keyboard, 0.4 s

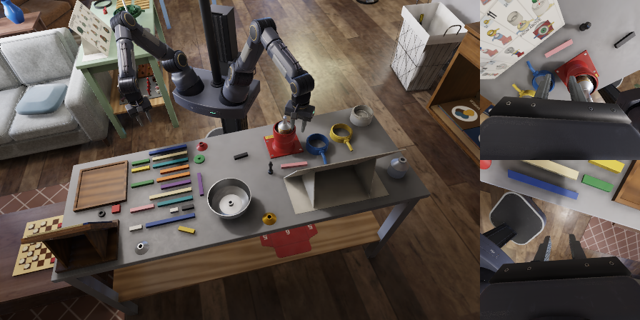R -559 998 1063, 0 100 0, -84 0 -54, 36. L 172 918 883, 0 100 0, -88 0 47, 36. Base. Camera 1151, -6 78 62, 100 8 0

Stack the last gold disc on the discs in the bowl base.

B -36 48 -13.5
